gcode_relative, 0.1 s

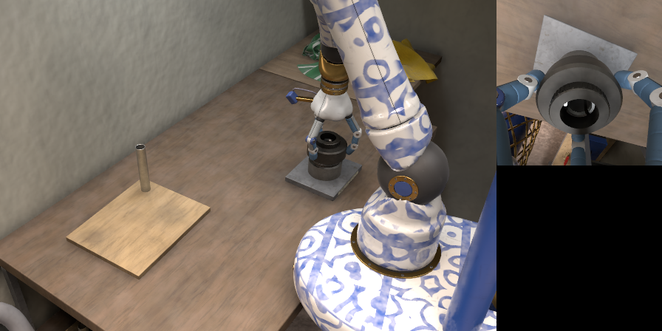R 254 -295 91, 0 -1 -100, -41 -91 1, 84, tips 0 -50 147, 43 26 147, -44 23 147. Base. Camera 68 760 817, 27 -75 -60, -94 -35 1

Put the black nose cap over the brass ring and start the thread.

G91 G1 X0.0 Y0.0 Z0.0 A0.0 B-0.2 C-12.1 S69.6
